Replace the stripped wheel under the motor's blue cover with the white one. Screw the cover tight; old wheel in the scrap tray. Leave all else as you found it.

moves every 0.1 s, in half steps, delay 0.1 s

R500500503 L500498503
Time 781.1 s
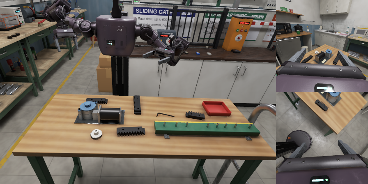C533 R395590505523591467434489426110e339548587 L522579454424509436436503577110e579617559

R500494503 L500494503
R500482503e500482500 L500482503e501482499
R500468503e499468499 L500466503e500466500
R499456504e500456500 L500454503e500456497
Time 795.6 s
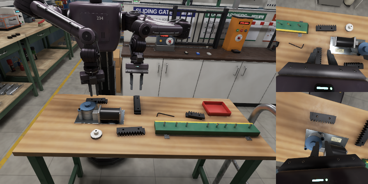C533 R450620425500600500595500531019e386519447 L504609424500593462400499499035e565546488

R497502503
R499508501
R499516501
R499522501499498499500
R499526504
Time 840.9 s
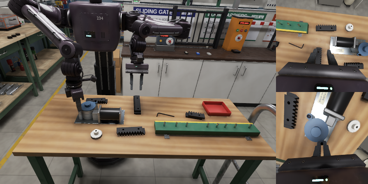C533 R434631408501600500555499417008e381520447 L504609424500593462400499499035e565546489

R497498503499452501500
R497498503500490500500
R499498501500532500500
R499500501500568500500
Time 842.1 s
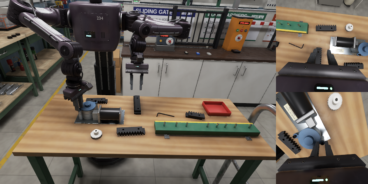C533 R434631408500600499442500418019e375532444 L504609424500593462400499499035e565546489

R497498503500610500500e497522497
R499498501501610499500e501510499
R499498501500608500500e504508498
R497500503500608500500e504506498
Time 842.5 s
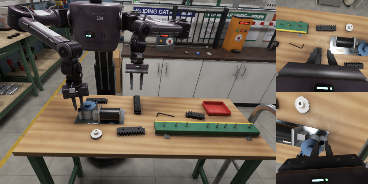C533 R434630408500600500401500488019e374535444 L504609424500593462400499499035e565546489

R499500504500610500500e506498500
R497500503500610500500e503500500
R499498501500608500500e503498500
R499498501500608500500e504504498
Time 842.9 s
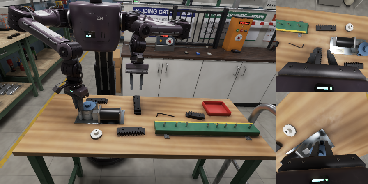C533 R434631408500600500424500565019e374534444 L504609424500593462400499499035e565546489

R499498501500610500500e503500500
R497498503500610500500e503502500
R499498504500608500500e503502500
R497498503500610500500e504502498
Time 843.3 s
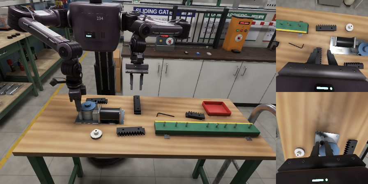C533 R434631408500600500487500599019e374535444 L504609424500593462400499499035e565546488

R497500503500608500500e504506498
R499500501499610499500e503498500
R497500503500610500500e503500500
R499496501501608499481e503498500
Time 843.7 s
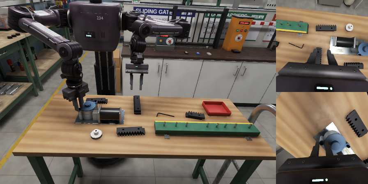C533 R434631408500600499572501569019e374535444 L504609424500593462400499499035e565546489

R499498501501598499500
R497498503500580500500
R497500503500548500500
hold
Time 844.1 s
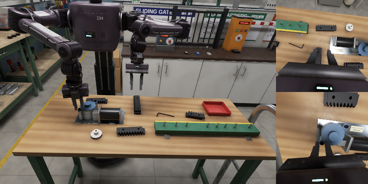C533 R434631408500600500600500510019e373537444 L504609424500593462400499499035e565546489

hold
hold
hold
hold
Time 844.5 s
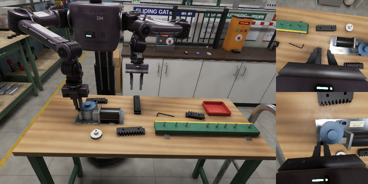C533 R434631408500600500600500507009e373537444 L504609424500593462400499499035e565546489

R499498504500466500500e508490500
R499498504500430500500
R497498503499408499500e513476501
R499498501499396499500
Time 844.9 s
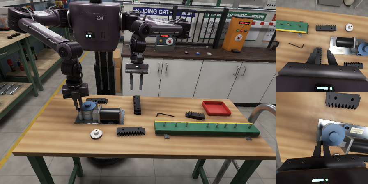C533 R434631408500600500591500541008e374533444 L504609424500593462400499499035e565546489

R499498501500392500500
R499498501499392501500e519470504
R500498503499392501500
R500498503500390500500
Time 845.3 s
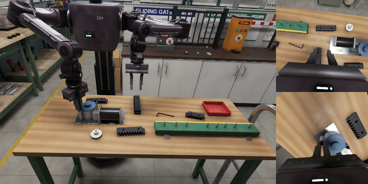C533 R434631408500600500532500595008e377527445 L504609424500593462400499499035e565546489

R500498503500390500500e521470506
R500498503499390499500
R499498504499390499500e511488502
R499498504500392500500e504504498
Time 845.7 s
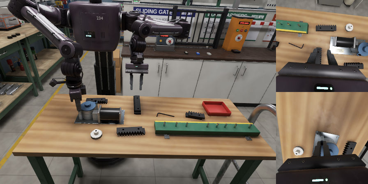C533 R434631408500600500461500592008e380522446 L504609424500593462400499499035e565546489

R499498504500392500500e500510497
R499498504500392500500e501506499
R499498504500392500500e504504498
R499498504500390500500e504504498
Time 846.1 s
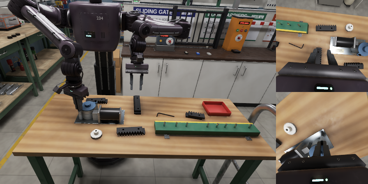C533 R434630408500600500403500523008e380522446 L504609423500593462400499499035e565546489

R499498504500390500500e506500500
R499498504500392500500e506500500
R499498504500392500500e501506499
R499498504500392500500e500508497
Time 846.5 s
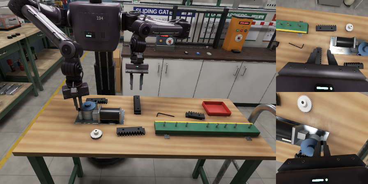C533 R434630408500600499418500443008e380521446 L504609424500593462400499499035e565546489

R499498504500390500500e501504499
R497498503500390500500e504504498
R497498503500392500500e501506499
R497498503500392500500e506500500
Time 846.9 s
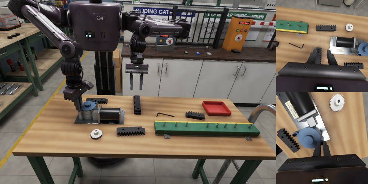C533 R434630408500600499487499401008e380522446 L504609424500593462400499499035e565546489

R497498503500392500500e508498500
R497498503500394500511
R497498503500402500500
R497498503499418501500
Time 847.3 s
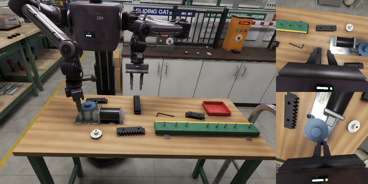C533 R434630408501600500555500417008e381520447 L504609424500593462400499499035e565546489

R497498503499452501500
R497498503500490500500
R499498501500532500500
R499500501500568500500
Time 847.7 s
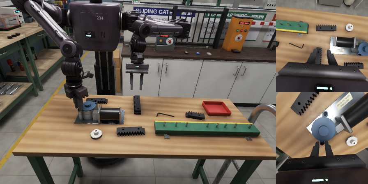C533 R434630409500600500580500440019e383517448 L504609424500593462400499499035e565546488

R499500501500592500500
R497500503499604499500
R497498503499608499500
R497498503501608499500
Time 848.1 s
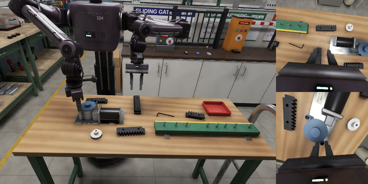C533 R434630408500600499532499405019e380522446 L504609423500593462400499499035e565546488

R499498501501610499500
R499500501500610500500
R497500503500608500500
R497498503500608500500
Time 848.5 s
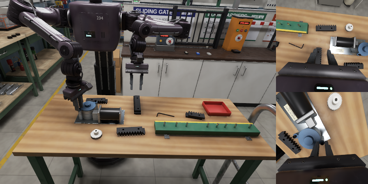C533 R434630408500600500442500418019e375531445 L504609424500593462400499499035e565546489

R499498501500610500500
R499498501500608500500e501512499
R497500503500608500500e503502500
R497498503500608500500e506498500
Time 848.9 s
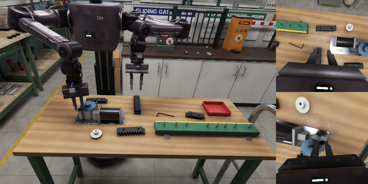C533 R434630408500600500401500488019e374535444 L504609424500593462400499499035e565546489

R497498503500610500500e507502498
R499498501500610500500e504504498
R499500501500608500500e506498500
R497500503500608500500e503502500
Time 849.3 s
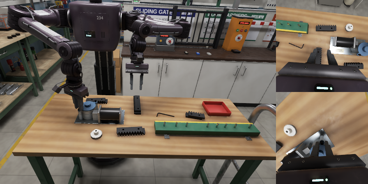C533 R434630408500600500424500565019e374534444 L504609424500593462400499499035e565546489

R499498504500610500500e503502500
R497498503500610500500e501506499
R499498501500608500500e504502498
R499500501499610499500e503498500
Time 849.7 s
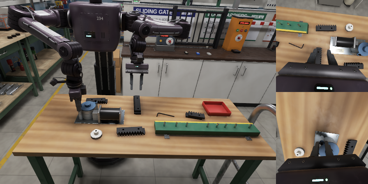C533 R434630408500600500497500600019e374535444 L504609424500593462400499499035e565546489

R497500503500610500500e503500500
R497498503501610499500e503500500
R499498501501608499500e503500500
R497498503500606500481e504510498
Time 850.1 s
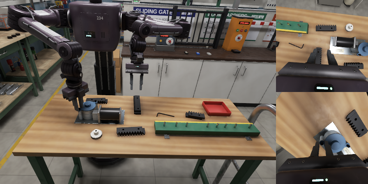C533 R434631408500600500572500569019e374534444 L504609424500593462400499499035e565546489

R499498501500598500500
R497498503500582500500e499514499
R497500503500548500500
hold
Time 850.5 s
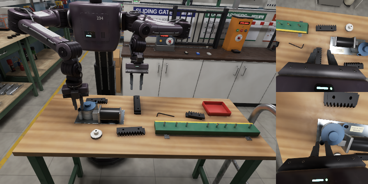C533 R434630408500600500599500510009e373537444 L504609424500593462400499499035e565546489

R499498501500502500500
hold
hold
hold
R497498503499466499500
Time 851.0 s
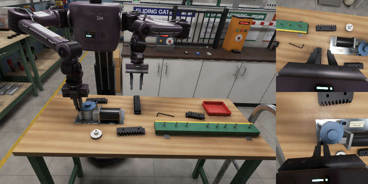C533 R434630408500600500600500507008e373537444 L504609424500593462400499499035e565546489

R497498503499430499500
R497498503500408500500
R499498501499396501500e518474501
R500498503499392501500
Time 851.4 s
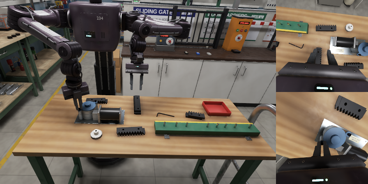C533 R434630408500600500575500566008e374533444 L504609424500593462400499499035e565546489

R500498503500392500500e519468504
R500498503500390500500
R499498504500390500500
R499498504500392500500
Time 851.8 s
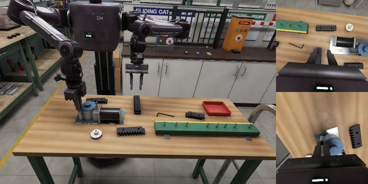C533 R434630408500600500511500599008e377527445 L504609424500593462400499499035e565546489

R499498504500392500500e521470506
R499498504499390499500e516482504
R499498504499390499500e506498500
R499498504500392500500e504504498
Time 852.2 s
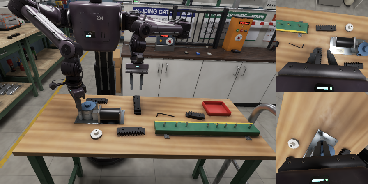C533 R434630408500600500434501575008e380522446 L504609424500593462400499499035e565546489

R499498504500392500500e507504498
R499498504500392500500e506502500
R499498504500390500500e506502500
R499498504500390500500e504504498
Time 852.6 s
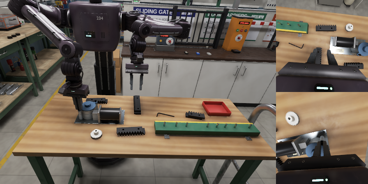C533 R434630408500600500400500502008e380521446 L504609424500593462400499499035e565546489

R499498504500392500500e500508497
R499498504500392500500e501504499
R499498504500392500500e503502500
R499498504500390500500e504504498
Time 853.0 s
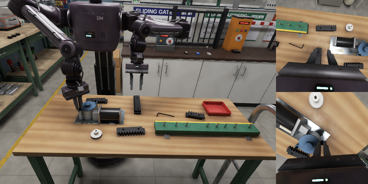C533 R434630408500600499439500421008e380521446 L504609424500593462400499499035e565546489

R497498503500390500500e504502498
R497498503500392500500e504502498
R497498503500392500500e503502500
R497498503500390500500e504506498
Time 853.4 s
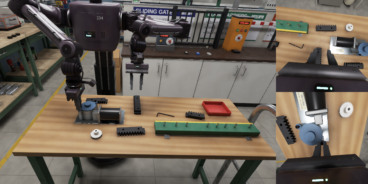C533 R434630408500600499507499400008e381521446 L504609424500593462400499499035e565546489

R497498503500392500511
R497498503500402500500
R497498503500420500500
R497498503500452500500
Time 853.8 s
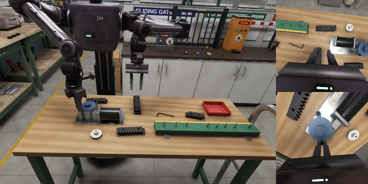C533 R434630408501600500574499433008e382519447 L504609424500593462400499499035e565546489

R497498503500490500500
R499498501500532500500
R499500501500568500500
R496500502500592500500
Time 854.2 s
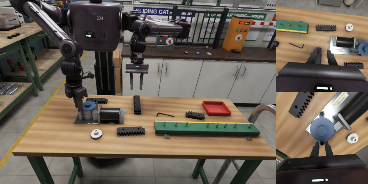C533 R434630408501600500566500425019e382519447 L504609424500593462400499499035e565546488

R497498503500604500500
R499498501500608500500
R499500501500610500500
R497500503500608500500
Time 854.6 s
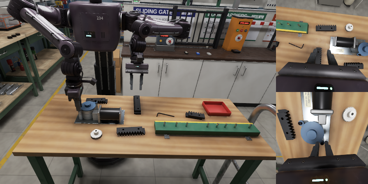C533 R434630408500600500490500400019e377526445 L504609424500593462400499499035e565546488

R497498503500608500500
R499498501500608500500
R499498501500610500500
R497500503500610500500e494524497
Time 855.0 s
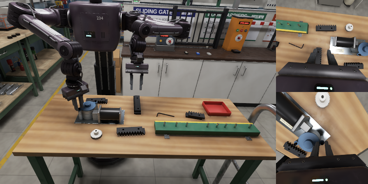C533 R434630408500600500420500440019e375533444 L504609424500593462400499499035e565546489

R497500503500608500500e501510499
R499498501499608499500e504508498
R500498503500610500500e503500500
R497498503500610500500e506498500
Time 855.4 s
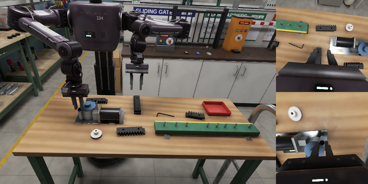C533 R434630408500600500402500519019e374534444 L504609424500593462400499499035e565546489

R497498503500608500500e503500500
R497498503500608500500e503498500
R497500503500610500500e504504498
R499498501500610500500e504504498
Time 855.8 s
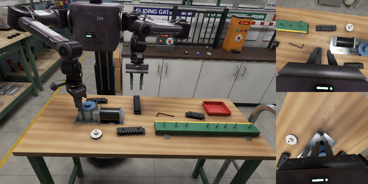C533 R434630408500600500439500579019e374534444 L504609424500593462400499499035e565546489

R499500501500610500500e504506498
R497498503500610500500e503500500
R497498503501608499500e506498500
R497498503500608500500e503500500
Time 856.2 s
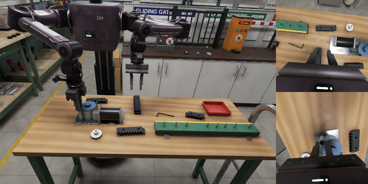C533 R434630408500600500518500598019e374534444 L504609424500593462400499499035e565546489

R499498501500610500500e506498500
R500500503499610499500e503500500
R499498501499608499481e504504498
R497498503501598499500
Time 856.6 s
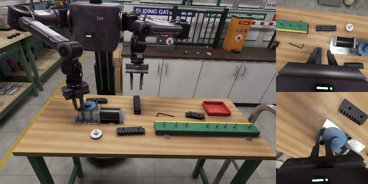C533 R434630408500600499590500544019e374534444 L504609424500593462400499499035e565546489

R497500503501582499500e499514499
R497500503500548500500
hold
hold
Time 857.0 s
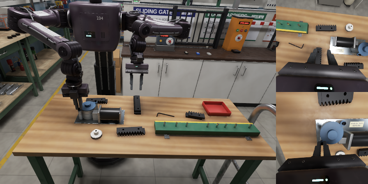C533 R434630408500600500600500507008e373536444 L504609424500593462400499499035e565546489

hold
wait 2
R499498501500466500500
R499498501500428500500
R499498501500408500500
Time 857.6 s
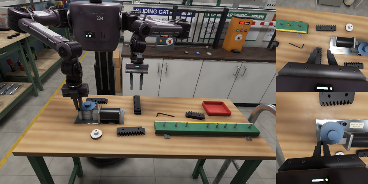C533 R434630408500600500599500517008e374535444 L504609424500593462400499499035e565546489

R499498501499398499500e514472502
R499498501499392499500
R499498501499390501500
R500498503499390501500
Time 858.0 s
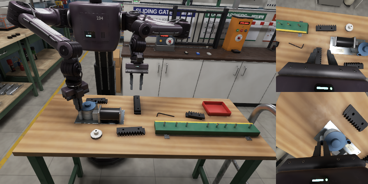C533 R434630408500600500551500586008e377528445 L504609424500593462400499499035e565546489

R500498503500390500500e520470505
R500498503500392500500
R500498503500392500500
R499498504500390500500e511490502
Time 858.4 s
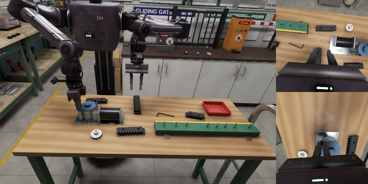C533 R434630408500600500471500596008e380522446 L504609424500593462400499499035e565546489

R499500504499390499500e503500500
R499500504499392499500e501504499
R499500504500392500500e501506499
R499500504500390500500e501506499
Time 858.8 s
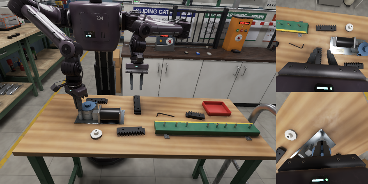C533 R434630408500600499410500543008e380521446 L504609424500593462400499499035e565546489

R499500504500390500500e501506499
R499500504500392500500e504504498
R499500504500392500500e507502498
R499500504500390500500e504504498
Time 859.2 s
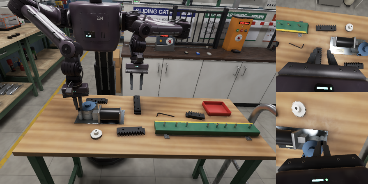C533 R434630408500600499404500472008e380521446 L504609424500593462400499499035e565546489

R499500504500390500500e503508497
R499500504500392500500e504506498
R497500503500392500500e504504498
R497500503500390500500e503508497
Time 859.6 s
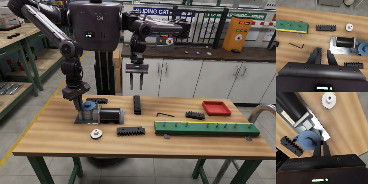C533 R434630408500600499456499410008e380521447 L504609424500593462400499499035e565546489

R497500503500390500500e503508497
R497500503500392500500e508500500
R497500503500394500500
R497500503499402501500
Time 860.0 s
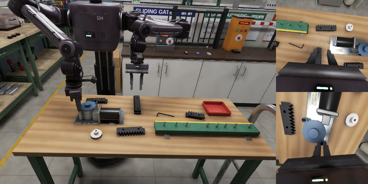C533 R434630408501600500538499407008e380521447 L504609424500593462400499499035e565546489

R497500503499418501500
R497500503500452500500
hold
R497500503500498500500
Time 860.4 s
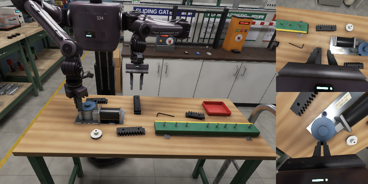C533 R434630408500600500583499444008e384516448 L504609424500593462400499499035e565546488

hold
R497500503500500500511
hold
hold
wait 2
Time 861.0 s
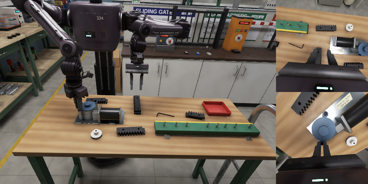C533 R434630409500600500583500444010e384516448 L504609424500593462400499499035e565546488

hold
R499496501
R499492501
R499486501500502500500
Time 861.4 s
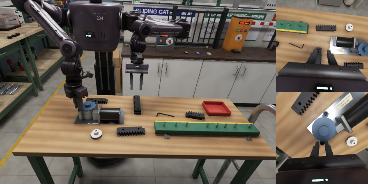C533 R434630409500600500583500444019e384516448 L504609424500593462400499499035e565546488

R500480503499512499500
R503476506498524496531
R505476510497542492500
R508480512497560489500
